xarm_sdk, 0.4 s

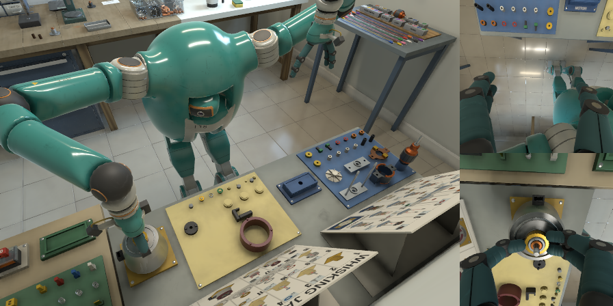R 486 -347 85, -1 0 -100, -99 -10 1, 28, tips 0 -24 129, 12 21 130, -12 22 130. L 258 314 274, 0 0 -100, 0 -100 0, 126, tips 0 75 145, 12 -74 147, -12 -74 147. Base. Camera 849 -295 709, -61 32 -72, 46 89 1
right.set_servo_cartesian([486.1, -347.2, 84.7, 179.6, -0.2, -84.2])
right.set_gripper_position(188)
right.move_thumb(0.0, -23.5, 128.6)
right.move_index(11.5, 21.0, 130.1)
right.move_middle(-11.5, 21.8, 130.4)
left.set_servo_cartesian([258.3, 313.8, 274.5, -180.0, 0.2, 0.1])
left.set_gripper_position(850)
left.move_thumb(0.0, 75.1, 145.4)
left.move_index(11.5, -74.0, 146.6)
left.move_middle(-11.5, -74.0, 146.6)
base.move(0.0, 0.0, 0.0)

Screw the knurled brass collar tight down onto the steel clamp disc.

right.set_servo_cartesian([487.1, -347.6, 83.8, 179.6, -0.3, -109.6])
right.set_gripper_position(88)
right.move_thumb(0.0, -15.7, 125.5)
right.move_index(11.5, 13.6, 127.1)
right.move_middle(-11.5, 14.1, 127.4)
left.set_servo_cartesian([258.6, 313.8, 274.3, -180.0, 0.3, 0.1])
